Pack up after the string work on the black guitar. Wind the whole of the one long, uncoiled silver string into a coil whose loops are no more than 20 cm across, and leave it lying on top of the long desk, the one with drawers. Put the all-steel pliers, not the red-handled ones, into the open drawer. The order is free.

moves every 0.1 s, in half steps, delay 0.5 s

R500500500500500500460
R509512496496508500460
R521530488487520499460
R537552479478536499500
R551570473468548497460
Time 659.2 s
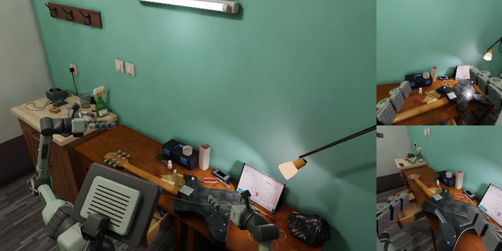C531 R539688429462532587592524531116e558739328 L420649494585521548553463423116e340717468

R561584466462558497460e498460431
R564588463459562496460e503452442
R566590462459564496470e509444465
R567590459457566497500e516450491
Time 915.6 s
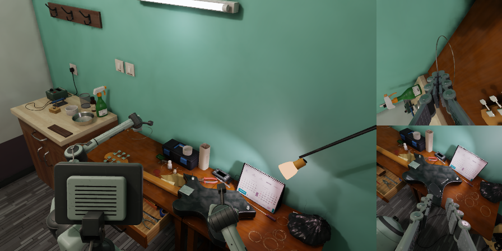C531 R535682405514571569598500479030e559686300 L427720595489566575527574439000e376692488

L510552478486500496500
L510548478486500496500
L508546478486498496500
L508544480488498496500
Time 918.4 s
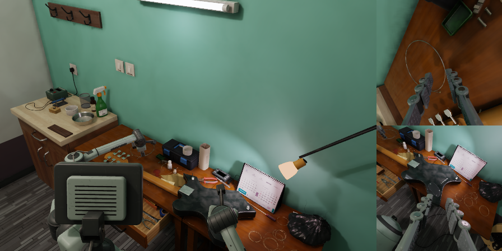C531 R534682405515571569598500480030e559686300 L434748577495584555533553422030e373700488

Re498498498 L502456472e490478496
L500472482498500500500
L502488492
hold
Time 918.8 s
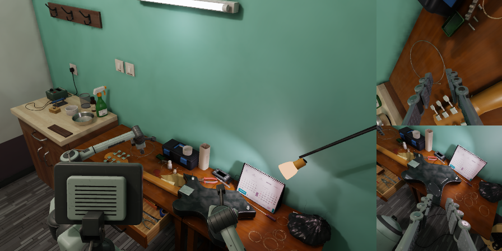C531 R534682405515571569598500480030e559686300 L435737570495583555533553422030e370696487

hold
hold
L494482482504498496500
L489460462506496492500
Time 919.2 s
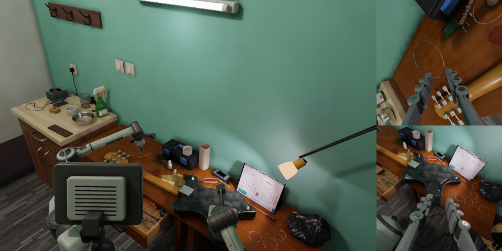C531 R534682404515571569598500480030e559686300 L435730566495584554533553422030e368693486

L483440444508494490500
L481434436508492488500
L481430434510492488500
L481434436508494488500
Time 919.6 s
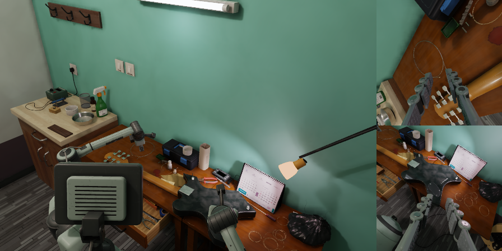C531 R535682405515571569598500480030e559686300 L435729565495583555534553423030e367693486

L485446448506494490500
L489462464504496494500
L494482482502498498500
hold
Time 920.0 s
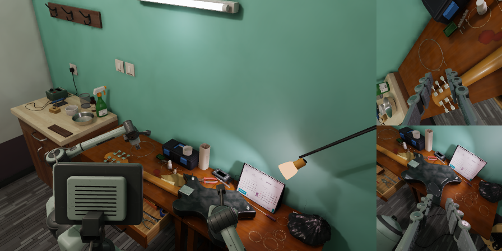C531 R534682405515571569598500480030e559686300 L431715551500579561543556429030e357691481

hold
hold
hold
hold
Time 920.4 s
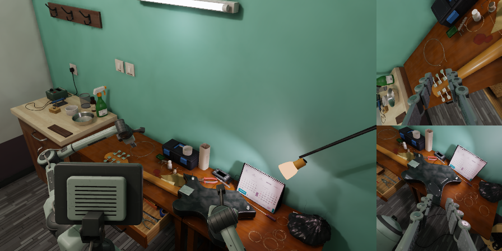C531 R534682404515571569598500480030e559686300 L429706543502576565547556432030e352690479

hold
hold
hold
hold
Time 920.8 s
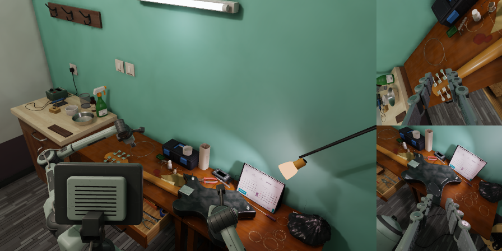C531 R534682405515571569598500480030e559686300 L428706543502576564548556432030e352690479

hold
hold
hold
hold
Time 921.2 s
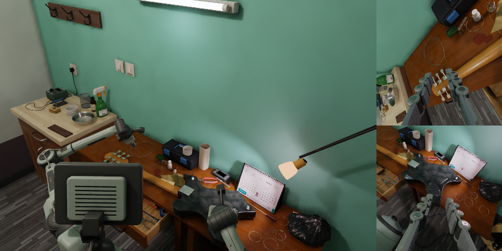C531 R534682405515571569598500480030e559686300 L428706543502576564548556432030e352690479

hold
